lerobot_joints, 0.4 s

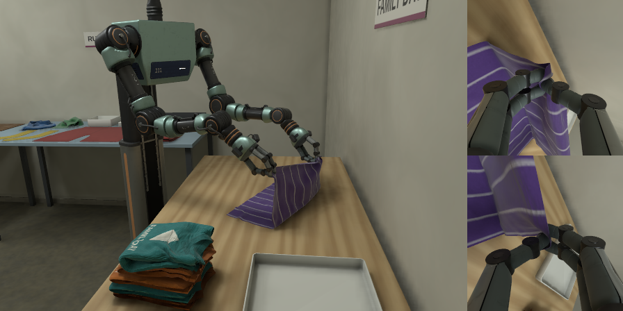R joints 20 -5 79 4 -50 4, 706 -171 187, 76 13 -64, 66 -15 74, 0, tips 0 -3 142, 12 5 145, -12 5 144. L joints 21 -3 70 8 -42 163, 709 184 143, 75 -13 -64, 62 -16 76, 0, tips 0 3 141, 12 -7 145, -12 -7 144. Torso joints 856. Base. Camera 1266 -1115 565, -57 77 -28, 81 59 -3
{"right_j1.pos": 20.5, "right_j2.pos": -5.0, "right_j3.pos": 78.8, "right_j4.pos": 4.3, "right_j5.pos": -49.9, "right_j6.pos": 3.7, "right_grip.pos": 0, "right_thumb_x.pos": 0.0, "right_thumb_y.pos": -2.5, "right_thumb_z.pos": 141.7, "right_index_x.pos": 11.5, "right_index_y.pos": 5.5, "right_index_z.pos": 144.5, "right_middle_x.pos": -11.5, "right_middle_y.pos": 4.5, "right_middle_z.pos": 144.3, "left_j1.pos": 21.3, "left_j2.pos": -2.8, "left_j3.pos": 70.0, "left_j4.pos": 7.9, "left_j5.pos": -42.0, "left_j6.pos": 163.2, "left_grip.pos": 0, "left_thumb_x.pos": 0.0, "left_thumb_y.pos": 3.1, "left_thumb_z.pos": 140.8, "left_index_x.pos": 11.5, "left_index_y.pos": -7.0, "left_index_z.pos": 144.5, "left_middle_x.pos": -11.5, "left_middle_y.pos": -6.6, "left_middle_z.pos": 144.3, "t1.pos": 856.3, "forward.pos": 0.0, "left.pos": 0.0, "turn_left.pos": 0.0}

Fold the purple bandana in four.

{"right_j1.pos": 13.0, "right_j2.pos": -6.6, "right_j3.pos": 87.6, "right_j4.pos": 1.6, "right_j5.pos": -55.2, "right_j6.pos": 2.1, "right_grip.pos": 0, "right_thumb_x.pos": 0.0, "right_thumb_y.pos": 13.7, "right_thumb_z.pos": 131.9, "right_index_x.pos": 11.5, "right_index_y.pos": -8.1, "right_index_z.pos": 138.0, "right_middle_x.pos": -11.5, "right_middle_y.pos": -8.7, "right_middle_z.pos": 137.6, "left_j1.pos": 15.3, "left_j2.pos": -3.2, "left_j3.pos": 78.4, "left_j4.pos": 5.3, "left_j5.pos": -48.4, "left_j6.pos": 165.6, "left_grip.pos": 0, "left_thumb_x.pos": 0.0, "left_thumb_y.pos": -10.7, "left_thumb_z.pos": 132.7, "left_index_x.pos": 11.5, "left_index_y.pos": 6.3, "left_index_z.pos": 138.0, "left_middle_x.pos": -11.5, "left_middle_y.pos": 6.8, "left_middle_z.pos": 137.4, "t1.pos": 856.3, "forward.pos": 0.0, "left.pos": 0.0, "turn_left.pos": 0.0}
